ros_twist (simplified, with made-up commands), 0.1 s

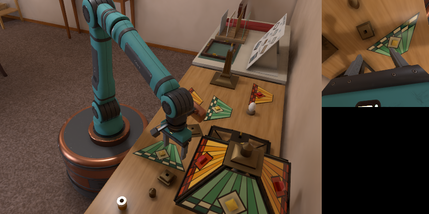R 682 -121 109, 0 1 -100, -100 6 0, 78. Base. Camera 1061 -620 809, -53 58 -62, 74 68 1

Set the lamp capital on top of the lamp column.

twist: {linear: {x: 0.048, y: -0.150, z: -0.127}, angular: {x: 0.00, y: 0.00, z: 0.26}}
gripper: {position: 0.078}
cmd_vel: {linear: {x: 0.000, y: 0.000}, angular: {z: 0.00}}
